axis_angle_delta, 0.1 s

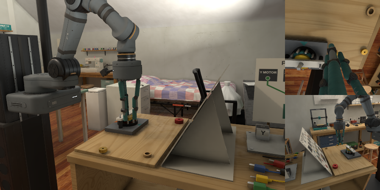R 535 -43 96, 0 0 -100, 76 -65 0, 25. Base. Camera 891 -716 330, -40 90 -20, 92 40 -2

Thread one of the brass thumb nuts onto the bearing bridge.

position: -1.6 4.4 2.3; rotation: 0.01 0.02 1.00 15.2; gripper: 2.0
base: 0.0 0.0 0.0
